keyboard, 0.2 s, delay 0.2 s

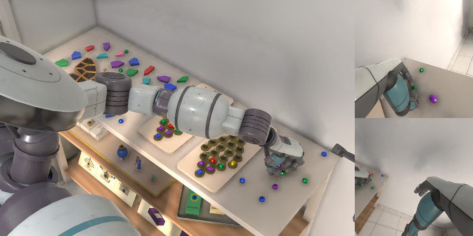R 451 820 581, 0 100 0, 77 0 63, 119, tips 21 -14 152, 30 130 154, 6 130 155. L 326 1077 870, 0 100 0, -95 0 -31, 3, tips 24 -40 133, 27 -72 136, 9 -54 87. Base. Camera 1083, -1 69 72, 100 1 0

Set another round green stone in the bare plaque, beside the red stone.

L> a18 r17 w5 x2 thumb 1 -1 0 middle 0 0 -1
